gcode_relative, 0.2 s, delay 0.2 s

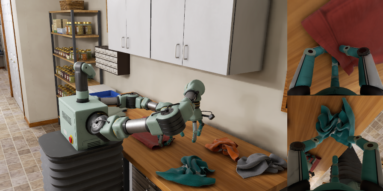R 421 -409 210, 0 0 -100, -100 0 0, 74, tips 0 -45 146, 39 22 146, -39 22 147. L 488 -89 14, 0 16 -99, -1 99 16, 20, tips 0 20 143, 14 -8 143, -14 -9 143. Base. Camera -442 -1302 765, 52 81 -28, 84 -54 1

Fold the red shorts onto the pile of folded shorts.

T1 G91 G1 X0.0 Y0.0 Z0.0 A0.0 B0.0 C0.0 S73.9
T2 G91 G1 X0.5 Y1.7 Z0.4 A1.2 B-0.1 C0.0 S4.0
T2 M100 (thumb) 0.0 -11.7 -3.9
T2 M100 (index) -12.5 7.9 -6.5
T2 M100 (middle) 14.2 8.1 -7.3
